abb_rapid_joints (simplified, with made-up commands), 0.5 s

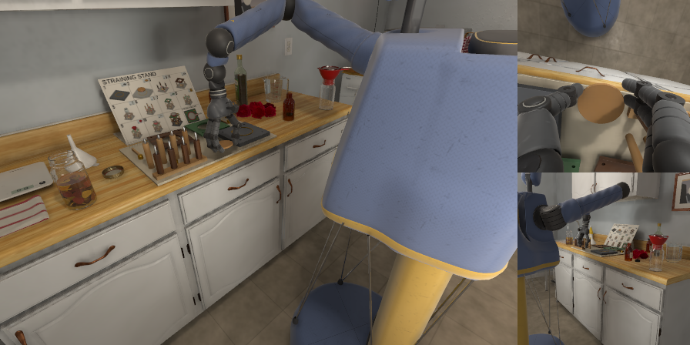R joints 114 19 -106 116 -70 23 105, 598 50 980, -11 4 -99, 13 99 2, 68, tips 0 -47 177, 15 40 178, -15 47 178. Torso joints 622. Base. Camera -37 776 1426, 48 -71 -52, -84 -54 -2
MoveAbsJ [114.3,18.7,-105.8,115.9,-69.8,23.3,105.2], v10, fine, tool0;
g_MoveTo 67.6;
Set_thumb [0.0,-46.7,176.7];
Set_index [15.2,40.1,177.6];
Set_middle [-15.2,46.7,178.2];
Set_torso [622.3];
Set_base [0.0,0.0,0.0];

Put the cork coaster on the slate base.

MoveAbsJ [119.4,28.9,-113.5,115.6,-69.6,30.1,92.8], v300, fine, tool0;
g_MoveTo 51.4;
Set_thumb [0.0,-40.7,175.7];
Set_index [15.2,38.2,177.7];
Set_middle [-15.2,38.1,177.1];
Set_base [0.1,0.1,0.0];
